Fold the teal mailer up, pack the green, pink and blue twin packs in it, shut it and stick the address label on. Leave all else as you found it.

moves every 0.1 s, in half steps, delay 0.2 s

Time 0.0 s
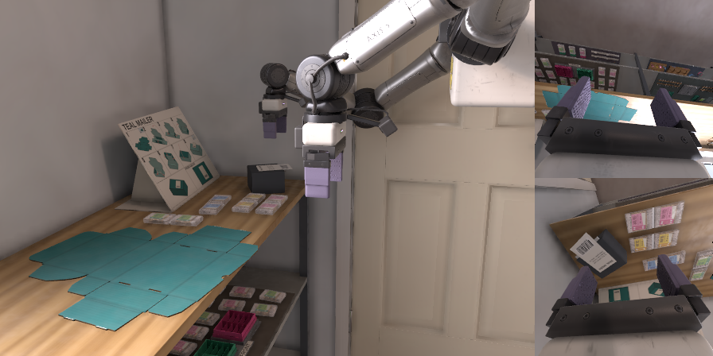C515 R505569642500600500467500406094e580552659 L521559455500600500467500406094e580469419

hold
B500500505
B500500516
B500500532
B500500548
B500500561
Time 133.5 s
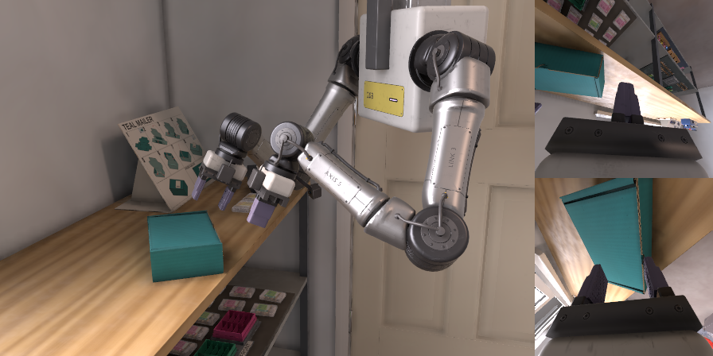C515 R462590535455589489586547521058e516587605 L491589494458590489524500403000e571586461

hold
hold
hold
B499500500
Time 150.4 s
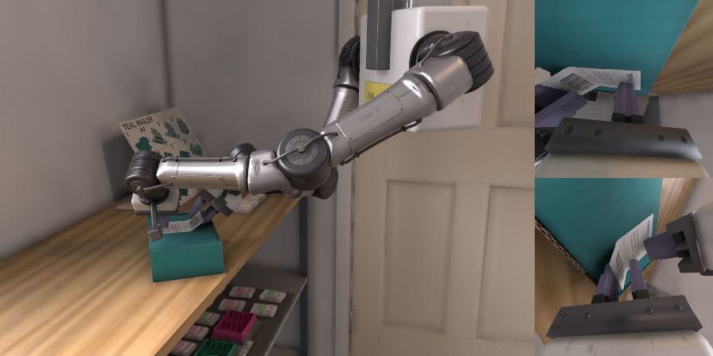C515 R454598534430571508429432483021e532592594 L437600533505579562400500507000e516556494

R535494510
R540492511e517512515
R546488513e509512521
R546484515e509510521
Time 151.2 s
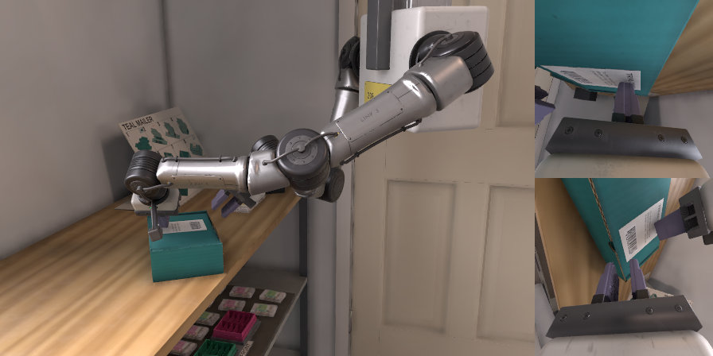C515 R468595538430571507429431482021e538596598 L437600533504579562400500507000e516556494

hold
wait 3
R503500503
hold
hold
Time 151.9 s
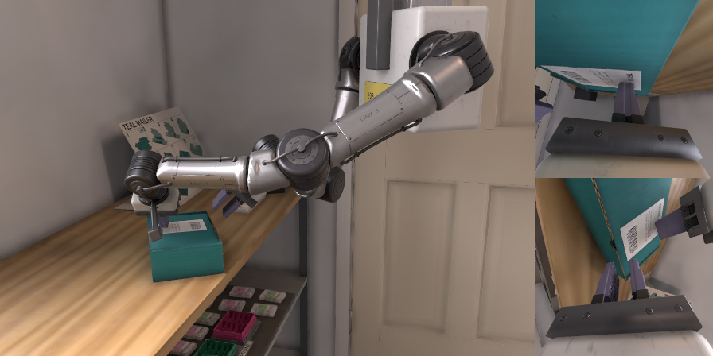C515 R468595538430571508429432483021e538597598 L437600533505579562400500507000e516556494

R502500501
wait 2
R499494510500500500540 L511500505
R497488518500500500540 L520486510
R495482526500500500540 L539484517
R492480527500500500540 L553490517
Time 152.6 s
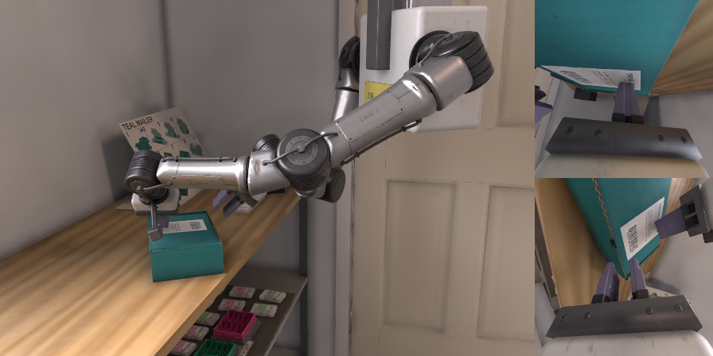C515 R468594538430571508429432483021e538597599 L437599534505579561400500507000e516557494

R491478531500500500540 L541510509
R493478533500500500540 L518522503
R489480539500500500532e487502523 L502522501
R487482540 L500512500
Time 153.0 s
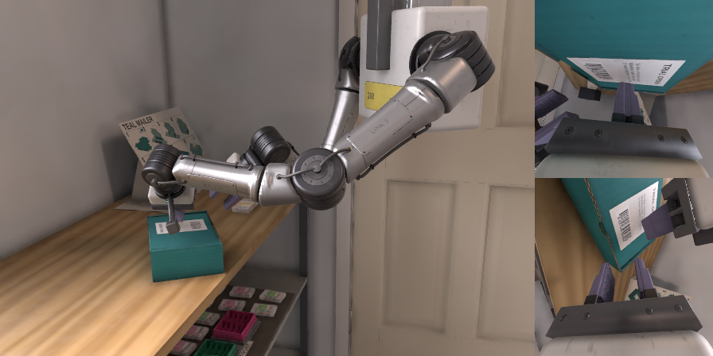C515 R467590544430571507429432483038e537597601 L446598536504579561400500507000e523565488

R489484540 L508498502
R491488541 L519484505
R491490539 L540482511
R489490540 L554492513
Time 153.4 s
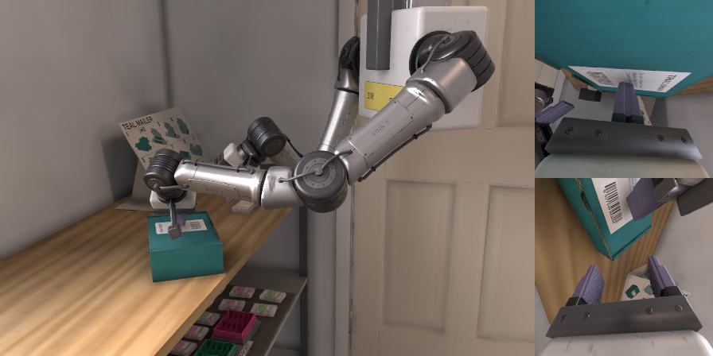C515 R465586552430571507429432483070e535598606 L447600536505579561400500507000e524566488

R489490540e490502528 L541510509
R491492541e489500530 L517524505
R489490539 L501524502
R491492533
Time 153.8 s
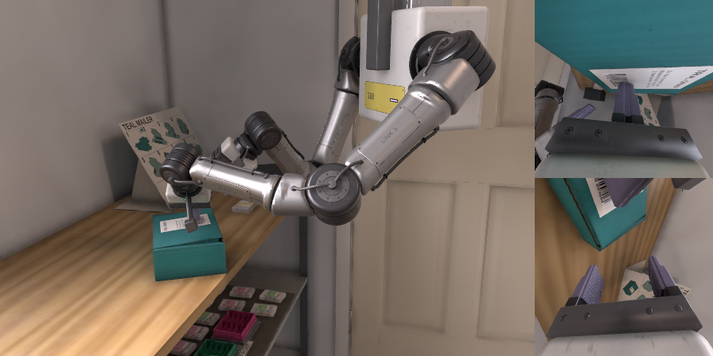C515 R463584560430571507429432483070e534598611 L455598538504579561400500507000e530571484

R492494529 L500492500
R494494528 L501474498
R494494523 L504456487
R495494519 L509454469
